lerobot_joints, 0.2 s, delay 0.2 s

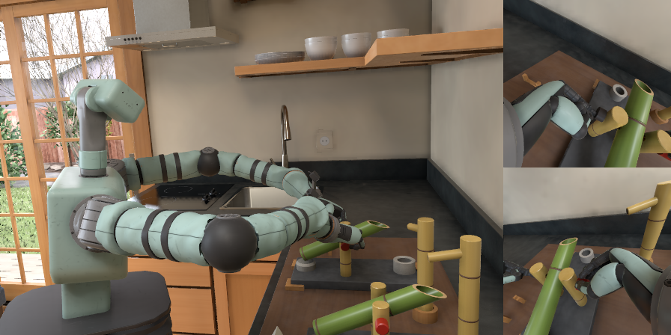R joints 74 73 -70 103 -135 40 -72, 612 -199 139, 30 75 -59, 86 -48 -16, 8, tips 15 29 103, 18 46 104, 3 53 105. L joints 99 26 -96 52 -69 30 -113, 674 -73 124, -6 -85 -53, -92 -16 36, 0, tips 18 -37 67, 15 -39 104, 5 -37 63. Torso joints 267. Base. Camera 103 -1139 538, 28 94 -18, 95 -29 -6
{"right_j1.pos": 74.2, "right_j2.pos": 73.2, "right_j3.pos": -70.3, "right_j4.pos": 103.0, "right_j5.pos": -135.2, "right_j6.pos": 39.8, "right_j7.pos": -71.7, "right_grip.pos": 10, "right_thumb_x.pos": 15.0, "right_thumb_y.pos": 29.2, "right_thumb_z.pos": 103.2, "right_index_x.pos": 17.8, "right_index_y.pos": 46.2, "right_index_z.pos": 103.9, "right_middle_x.pos": 2.7, "right_middle_y.pos": 53.4, "right_middle_z.pos": 105.2, "left_j1.pos": 99.0, "left_j2.pos": 26.0, "left_j3.pos": -96.0, "left_j4.pos": 52.4, "left_j5.pos": -69.4, "left_j6.pos": 30.1, "left_j7.pos": -112.5, "left_grip.pos": 0, "left_thumb_x.pos": 17.7, "left_thumb_y.pos": -37.0, "left_thumb_z.pos": 67.3, "left_index_x.pos": 14.7, "left_index_y.pos": -38.7, "left_index_z.pos": 104.0, "left_middle_x.pos": 5.4, "left_middle_y.pos": -36.8, "left_middle_z.pos": 63.0, "t1.pos": 266.9, "forward.pos": 0.0, "left.pos": 0.0, "turn_left.pos": 0.0}

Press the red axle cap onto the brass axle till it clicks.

{"right_j1.pos": 73.8, "right_j2.pos": 73.8, "right_j3.pos": -70.3, "right_j4.pos": 103.3, "right_j5.pos": -135.3, "right_j6.pos": 39.5, "right_j7.pos": -71.8, "right_grip.pos": 0, "right_thumb_x.pos": 10.8, "right_thumb_y.pos": 34.0, "right_thumb_z.pos": 102.2, "right_index_x.pos": 17.6, "right_index_y.pos": 47.1, "right_index_z.pos": 103.7, "right_middle_x.pos": 3.2, "right_middle_y.pos": 45.4, "right_middle_z.pos": 102.2, "left_j1.pos": 99.0, "left_j2.pos": 26.7, "left_j3.pos": -96.3, "left_j4.pos": 53.2, "left_j5.pos": -69.7, "left_j6.pos": 29.2, "left_j7.pos": -111.4, "left_grip.pos": 0, "left_thumb_x.pos": 17.7, "left_thumb_y.pos": -37.2, "left_thumb_z.pos": 67.2, "left_index_x.pos": 14.9, "left_index_y.pos": -40.4, "left_index_z.pos": 104.6, "left_middle_x.pos": 5.4, "left_middle_y.pos": -36.8, "left_middle_z.pos": 62.9, "t1.pos": 266.8, "forward.pos": 0.0, "left.pos": 0.1, "turn_left.pos": 0.0}
